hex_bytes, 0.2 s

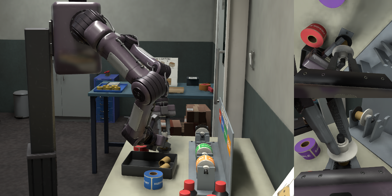R 80 566 1700, 52 46 72, 81 0 -58, 31. L 77 511 1699, 9 94 -33, 97 -1 24, 27. Base. Camera 614, 0 20 98, 100 0 0

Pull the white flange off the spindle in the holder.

7F4800806800800800CA87F67FE7DA800800800FFA800800800
